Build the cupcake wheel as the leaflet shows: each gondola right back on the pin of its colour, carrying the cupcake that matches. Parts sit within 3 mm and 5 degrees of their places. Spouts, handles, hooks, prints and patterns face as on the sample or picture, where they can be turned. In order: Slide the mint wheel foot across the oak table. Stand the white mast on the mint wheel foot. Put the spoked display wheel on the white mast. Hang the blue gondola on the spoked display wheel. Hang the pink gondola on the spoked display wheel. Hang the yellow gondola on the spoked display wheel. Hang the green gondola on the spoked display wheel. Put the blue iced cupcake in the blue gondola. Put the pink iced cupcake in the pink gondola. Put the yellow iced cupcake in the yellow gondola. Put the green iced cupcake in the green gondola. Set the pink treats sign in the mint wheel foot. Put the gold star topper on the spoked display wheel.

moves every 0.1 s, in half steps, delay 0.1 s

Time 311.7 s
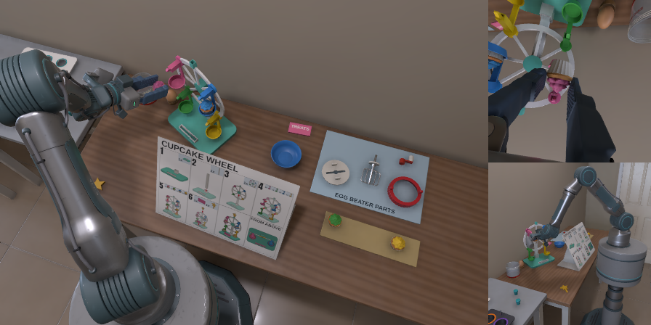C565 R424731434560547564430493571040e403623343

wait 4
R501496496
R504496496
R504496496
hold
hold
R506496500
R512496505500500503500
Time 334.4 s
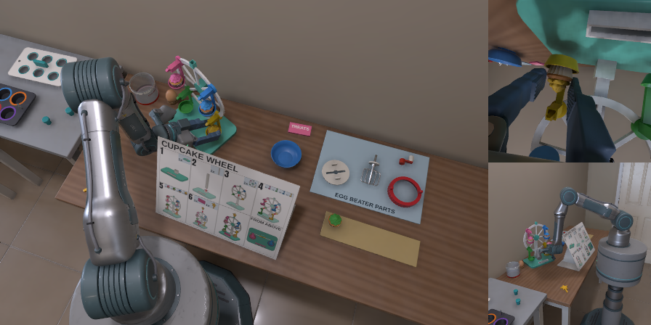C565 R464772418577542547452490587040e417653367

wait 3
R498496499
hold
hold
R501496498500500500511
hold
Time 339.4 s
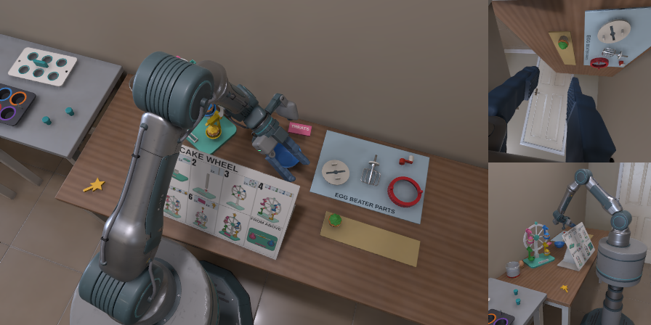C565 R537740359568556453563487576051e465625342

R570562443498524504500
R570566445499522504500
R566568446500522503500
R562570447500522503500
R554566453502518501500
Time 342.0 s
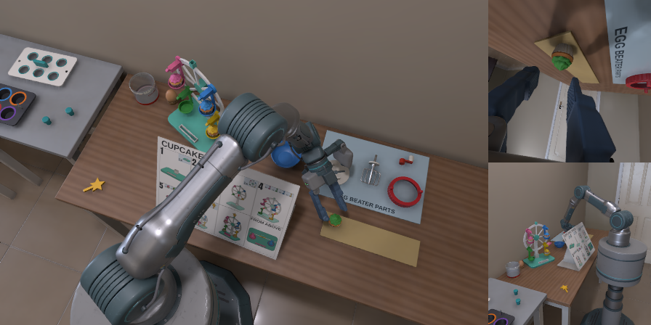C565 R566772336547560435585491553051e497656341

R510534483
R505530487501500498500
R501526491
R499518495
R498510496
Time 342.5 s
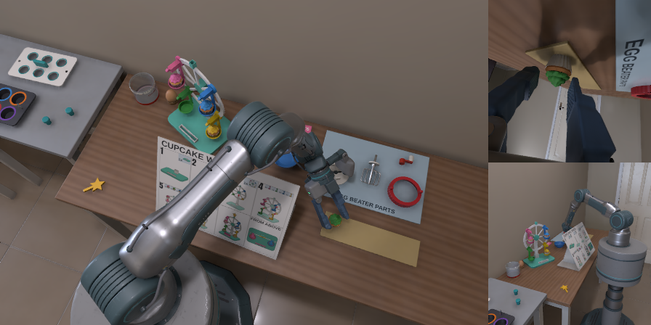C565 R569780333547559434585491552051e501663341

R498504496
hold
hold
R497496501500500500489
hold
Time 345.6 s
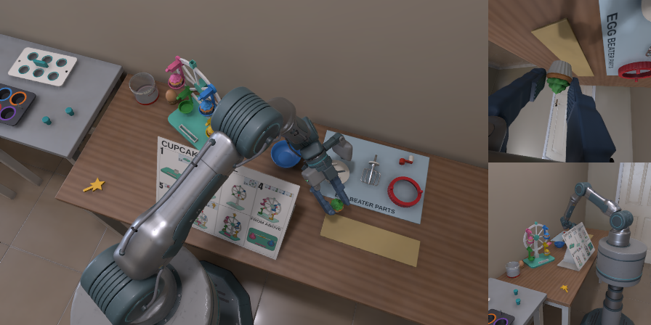C565 R566762340553559439581487558040e493647340

R444412554503480495500
R438416551502478497500
R430420547501476496500
R423426545501476496500
R418430545500476497500
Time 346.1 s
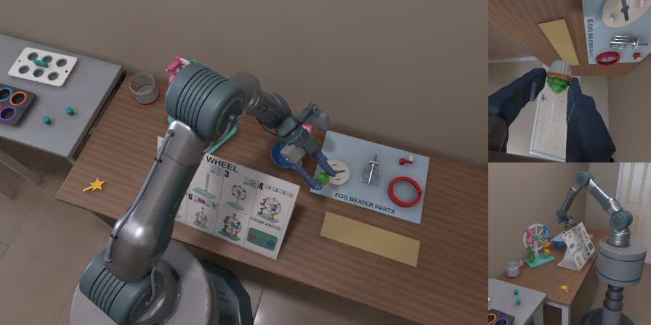C565 R552741354566559453568482571040e475628338

R414436544500474497500
R409440543500472497500
R405446543500470497500
R403450541500468497500
R403456542501466497500
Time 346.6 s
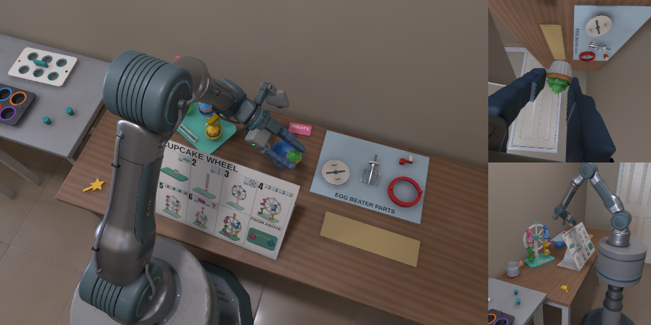C565 R529726366577557470548480585040e456614333

R399460541502466499500
R399464543500466500500
R396468542499464498500
R395474544501462497500
R394480544501462498500
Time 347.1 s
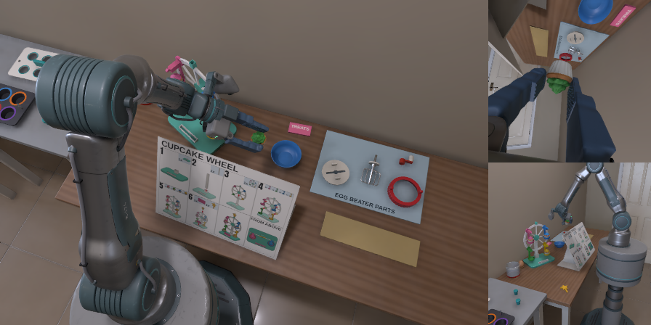C565 R504716376583555495519479596040e439605325

R393486545500462498500
R394490545500462498500
R392494546500462500500
R391500547500462500500
R392506548500462500500
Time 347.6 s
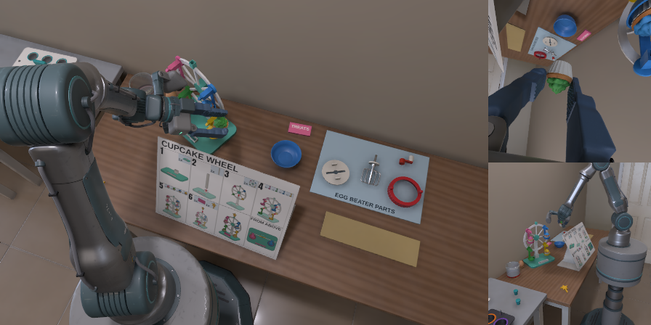C565 R476713388582553523486479597040e427601319

R394514549498462498500
R396520549498464498500
R397528551498466500500
R402536553498468499500
R407544554496468499500
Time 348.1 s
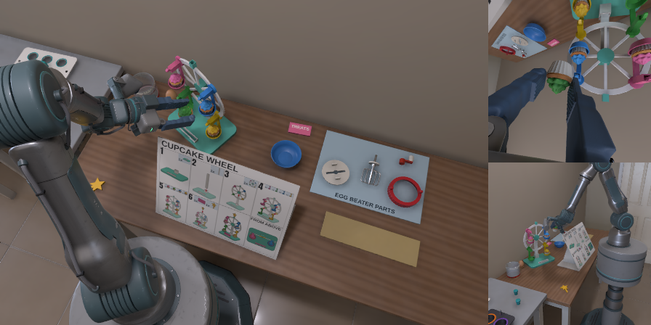C565 R449717400572552547457480588040e416604321

R414554556496470498500
R420562558496474500500
R433574558496478500500
R446582558494480498500
R461590555494484498500
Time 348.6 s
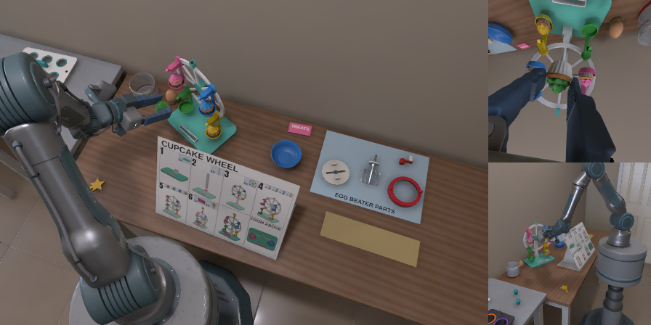C565 R428731415560553560437484576040e406614334

R474594556496488499500
R492598553494492501500
R505600549
R515592543497498500500
R517580534497498500500
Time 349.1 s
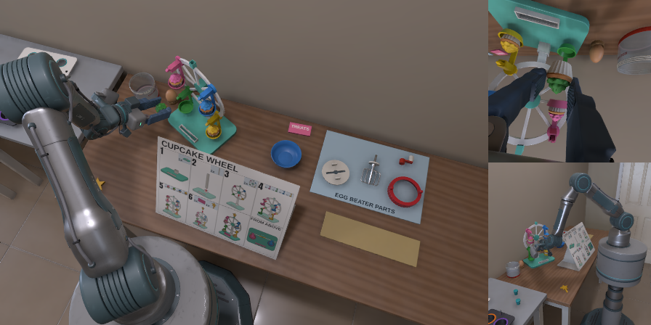C565 R422755429555555563430489571040e400634351

R517554523
R513532512499500501500
R507514504
R504506501
hold
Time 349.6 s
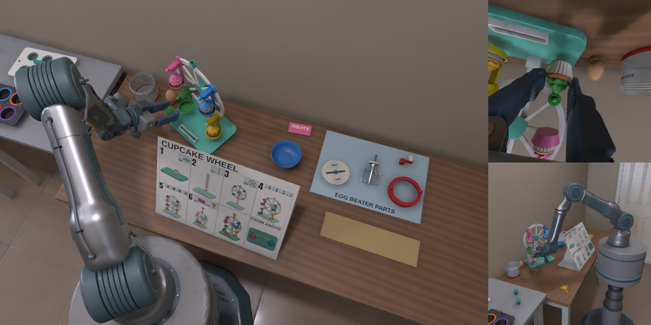C565 R425768435555556562430490571040e401645359

hold
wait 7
R503496497
hold
hold
hold
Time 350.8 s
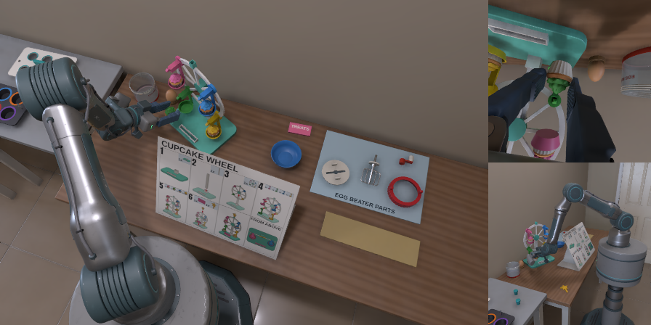C565 R425768435555556562430490571040e401645359

R506498500
R512498505
R522500515
R531500523501498499500
R538500529
R537498534
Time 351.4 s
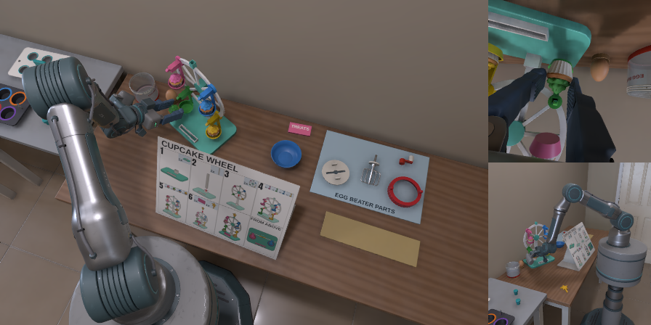C565 R429769438555556562430490571040e404647361

R534500531
R525504523
R516510512
R507512504
R503510500
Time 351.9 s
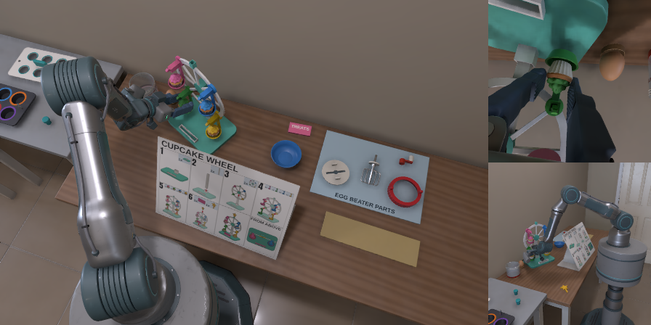C565 R436770445555555563430490570040e409650364

R501506499
hold
hold
hold
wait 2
R501498496
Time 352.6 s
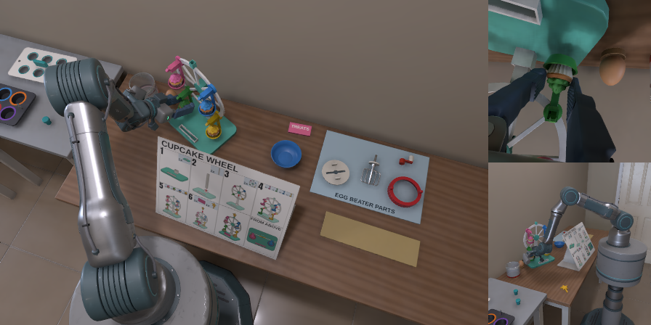C565 R437772445555555563430490570040e410652365

R501500496
hold
R500498497500500500511
hold
hold
hold
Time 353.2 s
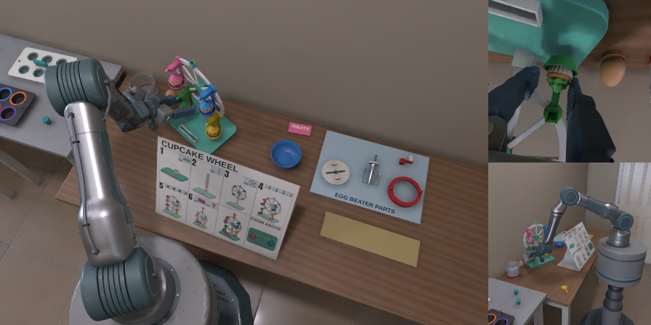C565 R437773445555555563430490570051e409652365

hold
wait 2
R498492496
R493486490
R484476482
R472464468
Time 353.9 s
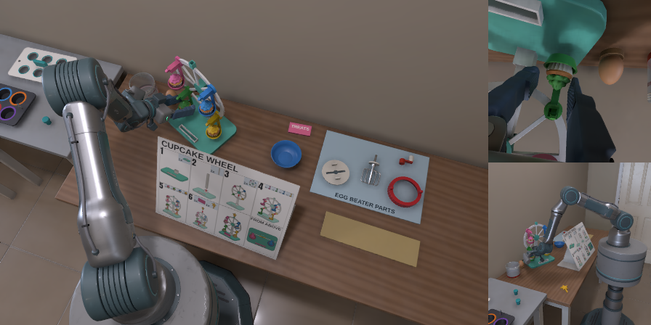C565 R436771444555555563430490570051e409651364

R463450457499496501500
R461438445497492503500
R463426437493488504539
R467416434492486506500
R472410433490482507500
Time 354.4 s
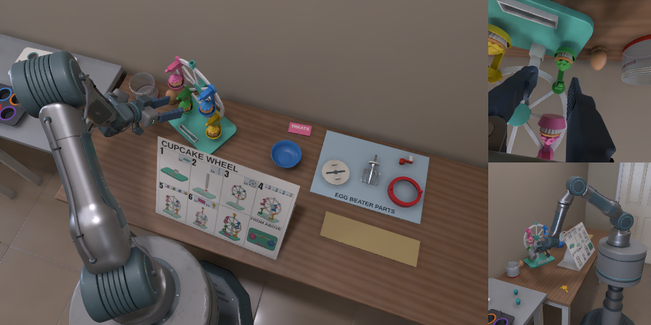C565 R426757432550558564425491566061e405636355

R483408431491480508500
R496408430491480511500
R511410430490480513500
R526414431488480514500
R547422434486482515500
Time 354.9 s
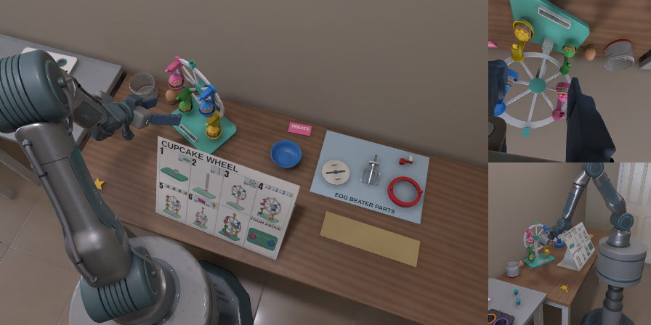C565 R424735415532567567416488552090e413611332

R564432437485484514500
R581446445485488514500
R592460448485492511500
R602474457483494511500
R608488461482494509500
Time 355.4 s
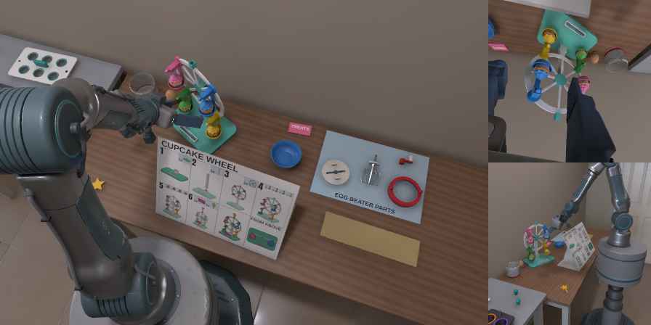C565 R442721401517577561411485544090e429596307

R613502470482496509500
R615514475479496508500
R616526482479496508500
R616536488479496508500
R611544493480496509500
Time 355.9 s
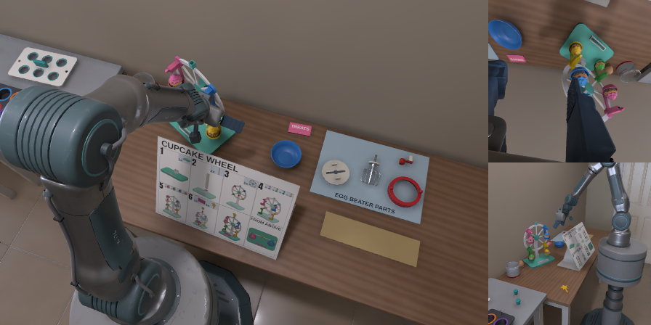C565 R470723395507588548410484542090e441596304

R607548500482496508500
R602552508483494507500
R598556515483492507500
R591562523485492506500
R588566528489492504500
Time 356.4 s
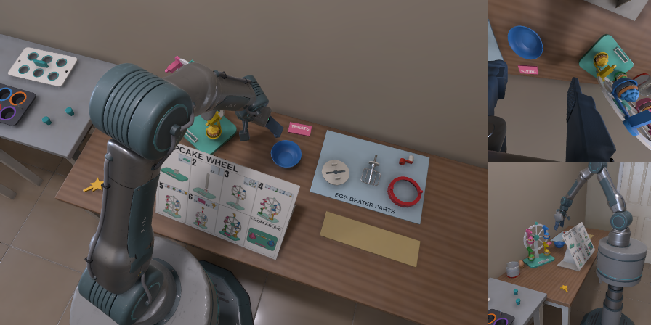C565 R497736397497594534409483539090e460606319

R581570534491490503500
R575570539492490503500
R568574547494490502500
R564576552496490499500
R558580556498490499500
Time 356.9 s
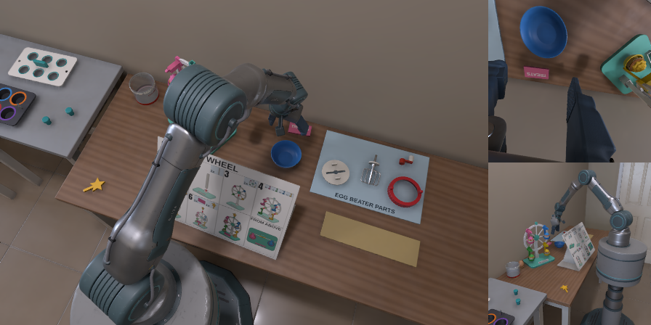C565 R517755407490596525407482532090e478626335

R553578559501492498500
R543572557503492495500
R534560552503494495500
R521542539503496495500
R511524522
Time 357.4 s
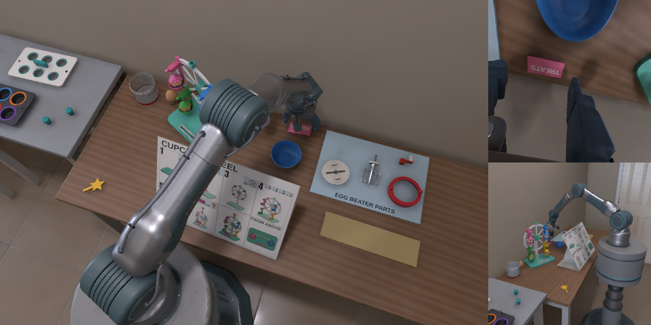C565 R529773421490597524405484525090e488651346

R502508512502498498500
R499502506
hold
R498498500
hold
hold
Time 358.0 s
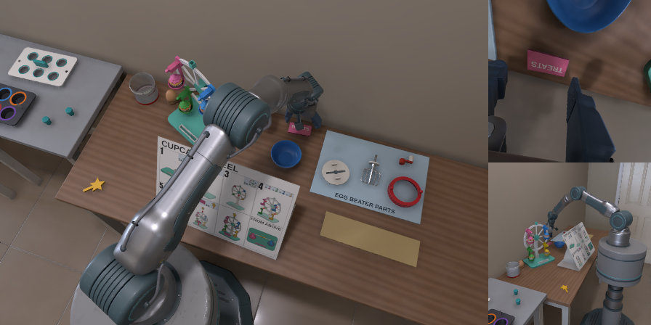C565 R531776423491597524404485524090e489656348

hold
hold
hold
R494496499
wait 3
R498506498
R500516498
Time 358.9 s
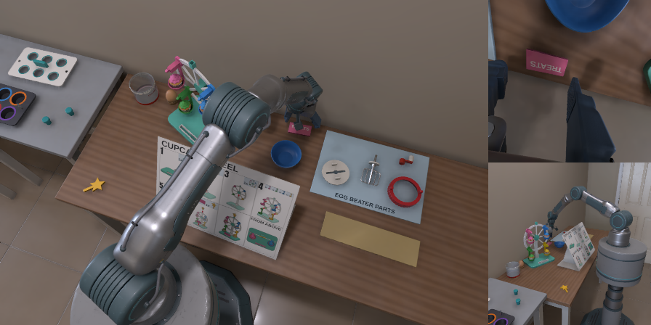C565 R530776423491597524404485524090e489656348

R499530496
R499540496
R499544496502502500500
R500542498
R500528498
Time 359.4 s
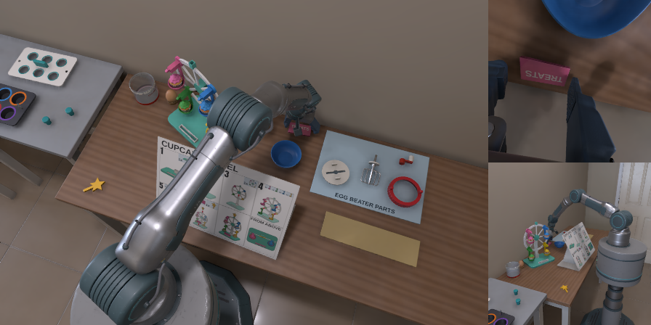C565 R531786423491596525404485525090e490662350

R500518498
hold
hold
R498500498500500500473
hold
R500500498
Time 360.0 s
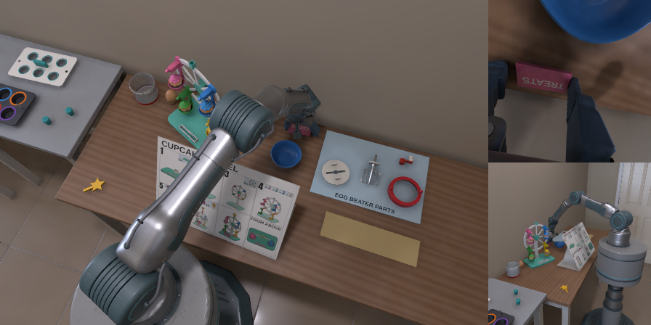C565 R531789423491596525404484525090e491665350

hold
hold
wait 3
R494494499
R493482497
R489458494500500500500
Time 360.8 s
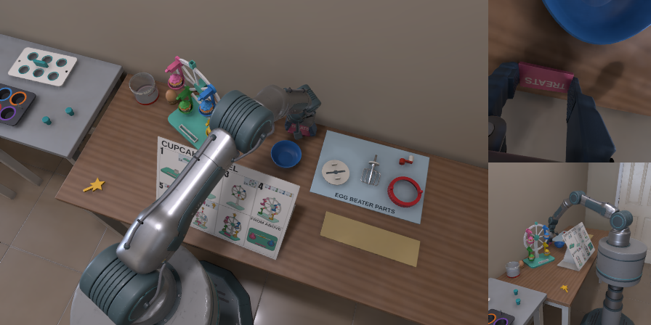C565 R531789423491596525404485525077e491665350

R485432487
R476410482500502500500
R469398480498504500500
R461390480498506500500
R456390479
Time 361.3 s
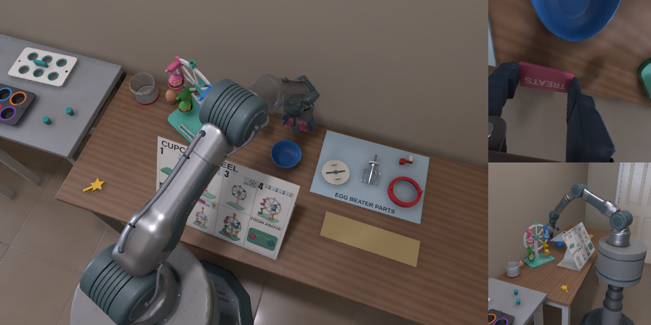C565 R527772420492596525405485526077e487649346

R452390478500506500500
R450392479500506500500
R443394479498508500500
R439398481499508502500
R433402484499510502500
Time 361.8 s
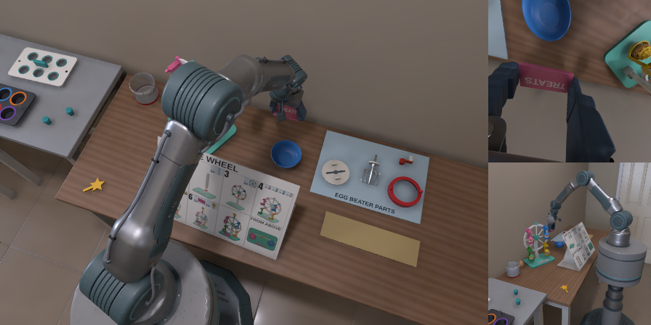C565 R515746414494596526406485532077e475626337

R426406485500512500500
R420412486500514500500
R414416485500514500500
R410424487499516503500
R404432487499518503500
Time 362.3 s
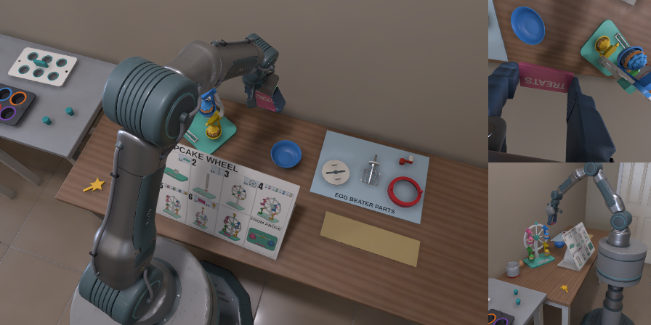C565 R497723411497596526410485542077e459609325

R398444488498520501500
R393452490500520500500
R389462491500522500500
R388472494501524502500
R385484495499524503500
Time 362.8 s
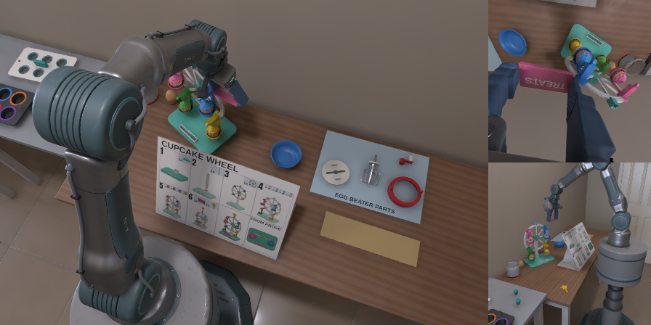C565 R471710408502597526419486557077e444600314

R383494497500524503500
R384506496500526503500
R385516497501528502500
R387526498501528501500
R390534498500526500500
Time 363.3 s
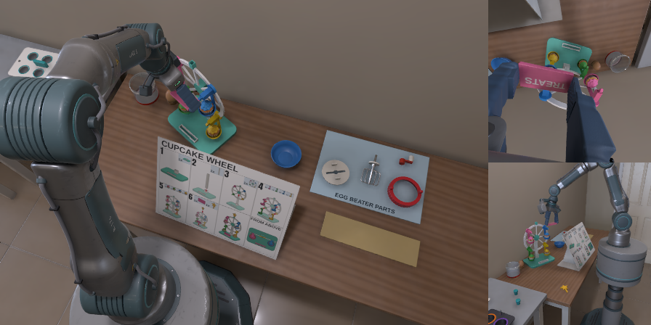C565 R442710407507597525435486574077e432598311

R394544499499526501500
R398552499500526503500
R403560500500526503500
R408564501502526501500
R414572499500526500500
